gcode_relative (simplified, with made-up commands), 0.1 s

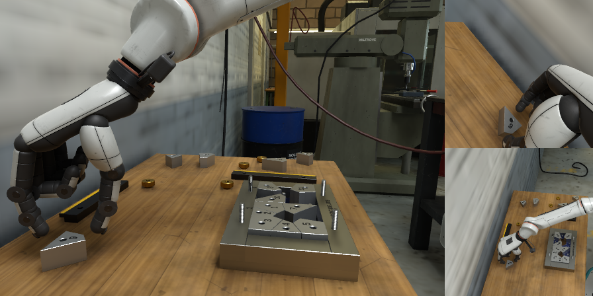R 790 230 54, 3 1 -100, 93 36 3, 31, tips 21 30 176, 22 102 178, 9 62 105, -14 57 94, -30 56 84. Base. Camera 520 618 243, 16 -97 -20, -99 -16 1

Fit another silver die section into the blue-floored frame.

G91 G1 X0.4 Y-0.1 Z-5.4 A0.0 B0.0 C0.0 S25.1
M100 (thumb) 0.5 6.1 -0.3
M100 (index) 0.5 -6.3 -0.8
M100 (middle) 0.1 -0.3 -2.7
M100 (ring) 0.1 0.5 -1.6
M100 (little) 0.4 0.4 -1.2
